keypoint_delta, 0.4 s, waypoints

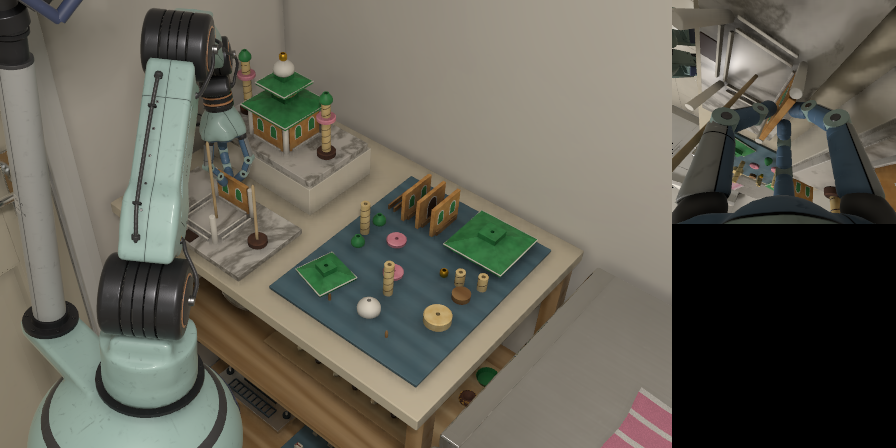R -215 1101 1350, 9 97 -24, 67 12 73, 16, tips 0 -18 146, 12 8 146, -13 8 146. Base. Camera 1180, 0 67 74, 100 0 0

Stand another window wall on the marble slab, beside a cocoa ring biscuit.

R556464490501501496507503526t500495500i507504501m492505500 B500500500
